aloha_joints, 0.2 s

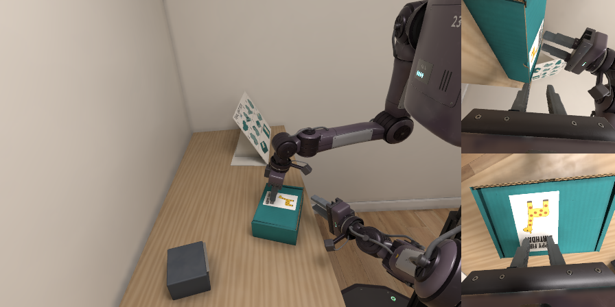R joints -3 6 -18 98 1 -84 28, 457 -146 913, 17 -3 -98, 18 98 0, 30. L joints 30 23 -122 80 57 3 -38, 319 -94 922, 56 -82 -13, 17 -3 98, 30. Torso joints 920. Base. Camera 435 541 1494, 20 -84 -50, -98 -17 -11
[0.519, 0.398, -2.122, 1.393, 0.994, 0.055, -0.660, 0.28, -0.052, 0.103, -0.308, 1.705, 0.015, -1.465, 0.487, 0.27, 0.920, 0.000, 0.000, 0.000]

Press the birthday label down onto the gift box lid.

[0.519, 0.397, -2.121, 1.390, 0.993, 0.056, -0.658, 0.28, -0.092, 0.121, -0.332, 1.715, 0.027, -1.433, 0.504, 0.27, 0.920, 0.000, 0.000, 0.000]
